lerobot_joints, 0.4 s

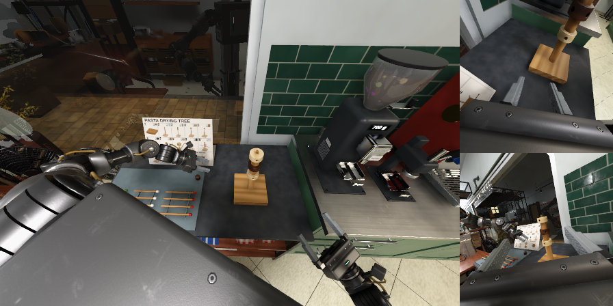R joints 22 55 -89 117 36 25 -144, 372 -130 1092, 48 84 24, 87 -50 0, 110. L joints 8 62 -29 96 -36 12 -138, 481 365 973, 48 -66 -58, -80 -60 2, 49. Torso joints 917. Base. Camera 119 37 1611, 58 31 -75, 47 -88 0
{"right_j1.pos": 22.1, "right_j2.pos": 54.6, "right_j3.pos": -88.6, "right_j4.pos": 116.6, "right_j5.pos": 35.5, "right_j6.pos": 25.3, "right_j7.pos": -144.1, "right_grip.pos": 100, "left_j1.pos": 8.2, "left_j2.pos": 62.4, "left_j3.pos": -28.7, "left_j4.pos": 96.1, "left_j5.pos": -36.3, "left_j6.pos": 12.0, "left_j7.pos": -138.0, "left_grip.pos": 44, "t1.pos": 917.1, "forward.pos": 0.0, "left.pos": 0.0, "turn_left.pos": 0.0}

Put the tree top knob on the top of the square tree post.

{"right_j1.pos": 22.0, "right_j2.pos": 54.6, "right_j3.pos": -88.6, "right_j4.pos": 116.6, "right_j5.pos": 35.5, "right_j6.pos": 25.3, "right_j7.pos": -144.1, "right_grip.pos": 100, "left_j1.pos": 2.6, "left_j2.pos": 61.5, "left_j3.pos": -29.6, "left_j4.pos": 81.7, "left_j5.pos": -29.7, "left_j6.pos": 22.2, "left_j7.pos": -145.6, "left_grip.pos": 44, "t1.pos": 917.0, "forward.pos": -0.1, "left.pos": 0.2, "turn_left.pos": 0.0}
